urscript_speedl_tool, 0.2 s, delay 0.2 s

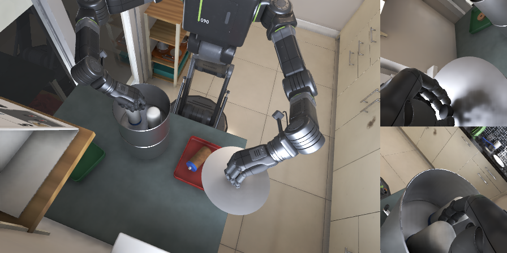R -155 760 497, 0 100 0, 100 0 -2, 49, tips 15 15 125, 23 79 126, 7 78 126, -10 40 66, -21 39 59. L 203 666 208, -7 95 -29, 100 9 4, 16, tips 14 -32 124, 21 -63 125, 4 -63 125, -12 -59 122, -28 -61 109. Base. Camera 1028, 8 87 48, 100 -9 0

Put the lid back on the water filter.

speedl(in_tool([-0.001, 0.003, 0.001, 0.00, 0.01, 1.27]), a=5) # right
rq_move(177) # right
set_thumb([0.009, 0.122, -0.026]) # right
set_index([-0.004, -0.058, -0.006]) # right
set_middle([-0.005, -0.054, -0.015]) # right
set_ring([0.000, 0.000, -0.016]) # right
set_little([0.004, 0.000, -0.015]) # right
speedl(in_tool([0.000, 0.002, 0.000, 0.00, 0.00, 0.00]), a=5) # left
rq_move(251) # left
set_thumb([0.000, 0.000, 0.000]) # left
set_index([0.000, 0.000, 0.000]) # left
set_middle([0.000, 0.000, 0.000]) # left
set_ring([0.000, 0.000, 0.000]) # left
set_little([0.000, 0.000, 0.000]) # left
set_base([0.000, 0.000, 0.00])
